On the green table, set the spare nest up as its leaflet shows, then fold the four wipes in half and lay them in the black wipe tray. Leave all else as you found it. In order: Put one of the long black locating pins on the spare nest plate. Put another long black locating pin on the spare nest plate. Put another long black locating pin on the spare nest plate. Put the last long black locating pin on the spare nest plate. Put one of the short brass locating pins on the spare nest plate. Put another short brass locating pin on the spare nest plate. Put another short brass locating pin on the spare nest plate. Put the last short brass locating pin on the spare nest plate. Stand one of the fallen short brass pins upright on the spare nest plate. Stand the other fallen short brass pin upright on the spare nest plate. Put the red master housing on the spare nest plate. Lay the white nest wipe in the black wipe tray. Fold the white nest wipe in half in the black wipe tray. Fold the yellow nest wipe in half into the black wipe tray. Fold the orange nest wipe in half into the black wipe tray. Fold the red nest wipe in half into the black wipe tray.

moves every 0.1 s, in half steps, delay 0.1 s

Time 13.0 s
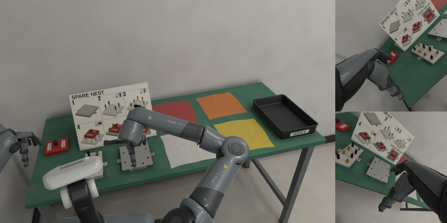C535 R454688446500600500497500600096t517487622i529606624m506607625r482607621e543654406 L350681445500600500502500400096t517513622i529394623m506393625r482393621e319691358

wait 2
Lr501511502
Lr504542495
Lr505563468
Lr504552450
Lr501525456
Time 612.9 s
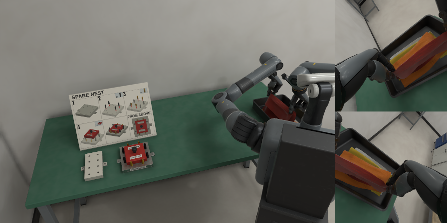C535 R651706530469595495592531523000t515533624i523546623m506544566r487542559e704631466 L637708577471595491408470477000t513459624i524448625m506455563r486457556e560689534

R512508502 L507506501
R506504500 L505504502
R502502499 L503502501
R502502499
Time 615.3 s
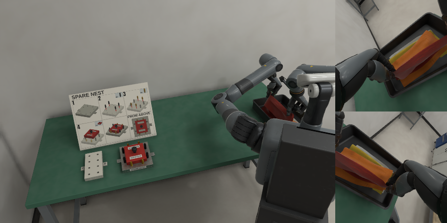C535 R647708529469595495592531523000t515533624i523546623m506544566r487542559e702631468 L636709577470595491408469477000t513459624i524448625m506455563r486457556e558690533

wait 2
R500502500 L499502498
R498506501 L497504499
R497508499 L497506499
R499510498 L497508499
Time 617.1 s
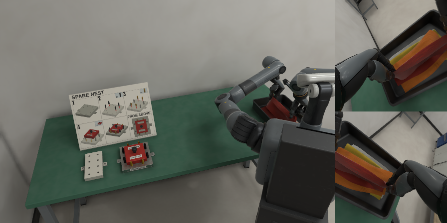C535 R653713531468595494592532522000t515533624i523546623m506544566r487542559e706634468 L641714578469595490408468477000t513459624i524448625m506455563r486457556e563691533

R504500500
R502500499 L501500502
hold
hold
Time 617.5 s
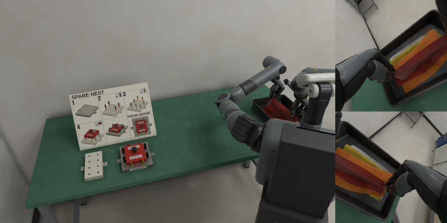C535 R654714531468595494592532522000t515533624i523546623m506544566r487542559e706634468 L641714578469595490408468477000t513459624i524448625m506455563r486457556e564691534

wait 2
R499498498 L499498498
R497498499 L497498499
R495496498 L495498498501500502500
R493492499 L492496497
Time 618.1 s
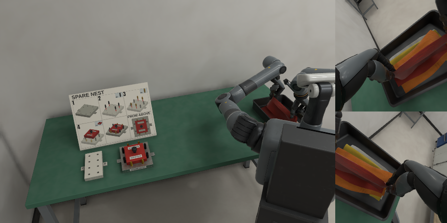C535 R654713531468595494592532522000t515533624i523546623m506544566r487542559e706634468 L641714578469595491408468477000t513459624i524448625m506455563r486457556e563691534

R490490498499500503500 L490494498
R488490497 L488492498
R490490496 L488492497499500503500
R488488497501498502500 L487494495
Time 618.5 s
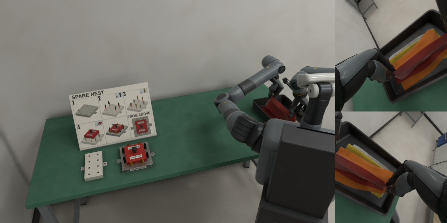C535 R651711530467594494592533522000t515533624i523546623m506544566r487542559e705633468 L638713577468594490409466477000t513459624i524448625m506455563r486457556e561690533

R488490497 L485494495
R490494498499500503500 L483496496
R488498498 L483498496499500503500
R488500497 L482500494
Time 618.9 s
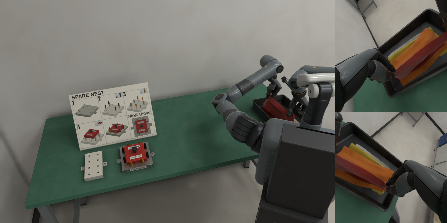C535 R649710530466594494591535523000t515533624i523546623m506544566r487542559e705633468 L635712577467594490409466477000t513459624i524448625m506455563r486457556e559690533

R490500496 L481500495
R490500498e492494501 L481500495
R490500498e494494500 L485500495
R493500499501500502500e497498499 L488500497
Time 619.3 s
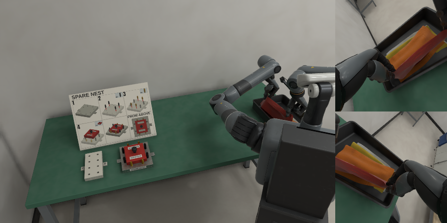C535 R647710529466594494591535523000t515533624i523546623m506544566r487542559e703633468 L631712576466594490409465477000t513459624i524448625m506455563r486457556e556691532

R497502499 L493500499499500503500
R499500498 L496500500
hold
hold
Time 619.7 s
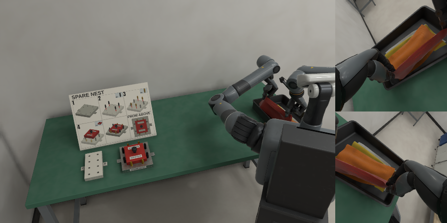C535 R646710529465593494591536523000t515533624i523546623m506544566r487542559e703632468 L630712575465593490410464478000t513459624i524448625m506455563r486457556e555691532

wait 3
R500502500 L500502500
L500504500
R502504499 L502506499
R503506501 L502508499
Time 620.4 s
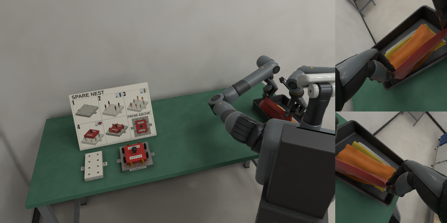C535 R646710529465593494591536523000t515533624i523546623m506544566r487542559e703633469 L630713575465593490410464478000t513459624i524448625m506455563r486457556e555691532

R504508500 L503510501
R504508500 L504512500
R504510500 L504514500
R504510500 L504514500
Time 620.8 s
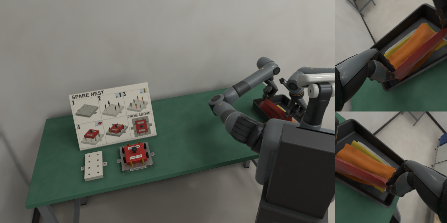C535 R646712529465593494591536522000t515533624i523546623m506544566r487542559e704634469 L631715575465593490410464478000t513459624i524448625m506455563r486457556e555692532

R507510501 L507512501
R512508503498500501500 L512510502
R514506503 L514506503
R514506503 L514504503
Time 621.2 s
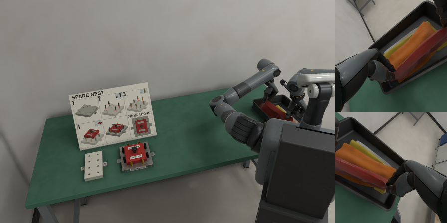C535 R648714530465593493591536522000t515533624i523546623m506544566r487542559e704634469 L632717576465593489410464478000t513459624i524448625m506455563r486457556e556693532

R514506503501500502500 L512504503501500502500
R514506503 L512506503
R514506503 L512506503
R514504503 L512504503
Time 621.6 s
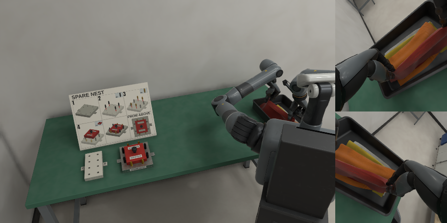C535 R651716530464593493590537522000t515533624i523546623m506544566r487542559e707636468 L635719576464593490410463478000t513459624i524448625m506455563r486457556e560693533

R512504503 L510502502
R510504502 L507502501
hold
R502500499 L503500501
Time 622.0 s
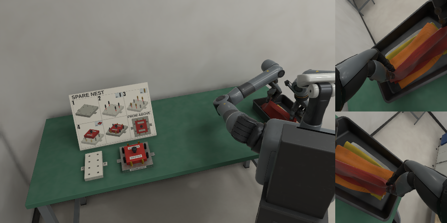C535 R654716531464593493590537522000t515533624i523546623m506544566r487542559e708636468 L637719577464593490410463478000t513459624i524448625m506455563r486457556e561693533

R502500499
hold
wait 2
L500502500
R500500500
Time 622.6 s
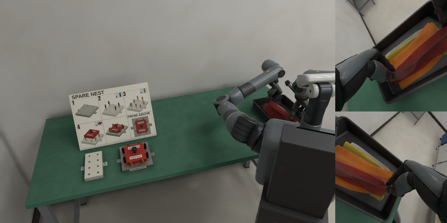C535 R654717531464593493590537522000t515533624i523546623m506544566r487542559e708636468 L638719577465593490410463477000t513459624i524448625m506455563r486457556e561693533

R503502501 L499504498
L497504499
R503502501 L497506499
R504504500 L499508498
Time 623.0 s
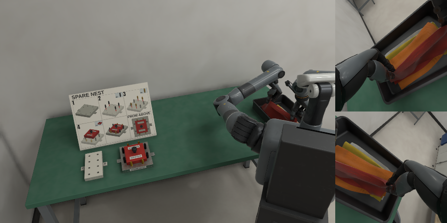C535 R655717531464593493590537522000t515533624i523546623m506544566r487542559e708636468 L637720577464593490410463477000t513459624i524448625m506455563r486457556e561694533

R507506501 L499510498
R507506501 L499512498
R508506503 L500512500
R510508502 L502510499
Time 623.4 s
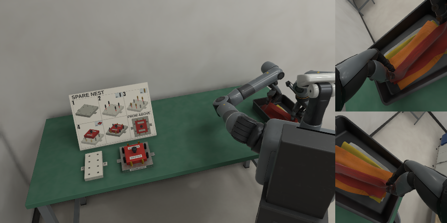C535 R656718532464593493590537522000t515533624i523546623m506544566r487542559e709637468 L637722577465593490410463477000t513459624i524448625m506455563r486457556e560695532

R512508502 L504508500
R512508502499500498500 L507506501
R512510502 L510504502501500497500
R512510503501500497500 L508504503
